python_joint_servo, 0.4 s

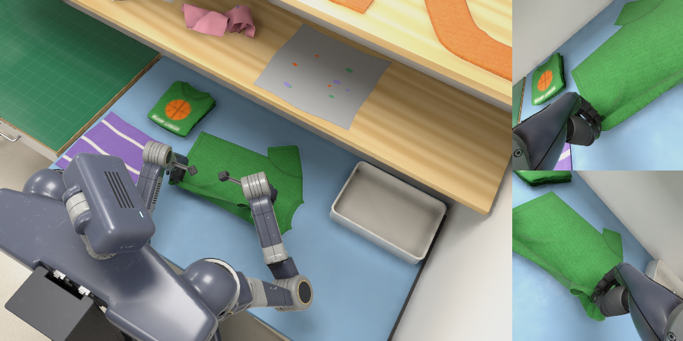R joints 36 48 -67 105 35 -101 38, 454 -125 910, -27 -4 -96, 96 12 -27, 0, tips 16 48 120, 17 59 125, 3 54 123, -12 52 122, -28 54 110. L joints -62 28 66 108 -26 -96 -7, 430 150 854, -27 -3 -96, -96 -11 27, 0, tips 12 -48 120, 17 -60 126, 3 -58 125, -12 -52 121, -27 -54 109. Torso joints 578. Base. Camera -151 -395 2224, 47 21 -86, 50 -87 6
right.servo_j([0.635, 0.834, -1.164, 1.841, 0.614, -1.768, 0.659])
right.gripper.move(0.000)
right.move_thumb(0.016, 0.048, 0.120)
right.move_index(0.017, 0.059, 0.125)
right.move_middle(0.003, 0.054, 0.123)
right.move_ring(-0.012, 0.052, 0.122)
right.move_little(-0.028, 0.054, 0.110)
left.servo_j([-1.088, 0.490, 1.147, 1.893, -0.454, -1.680, -0.129])
left.gripper.move(0.000)
left.move_thumb(0.012, -0.048, 0.120)
left.move_index(0.017, -0.060, 0.126)
left.move_middle(0.003, -0.058, 0.125)
left.move_ring(-0.012, -0.052, 0.121)
left.move_little(-0.027, -0.054, 0.109)
torso.move(0.578)
base.move(0.000, 0.000, 0.000)

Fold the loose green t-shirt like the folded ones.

right.servo_j([0.529, 0.908, -1.098, 1.637, 0.693, -1.758, 0.615])
right.move_thumb(0.020, 0.072, 0.107)
right.move_index(0.019, 0.038, 0.116)
right.move_middle(0.004, 0.047, 0.120)
left.servo_j([-0.961, 0.594, 1.090, 1.782, -0.524, -1.738, -0.187])
left.move_thumb(0.019, -0.072, 0.106)
left.move_index(0.020, -0.039, 0.117)
left.move_middle(0.004, -0.047, 0.120)
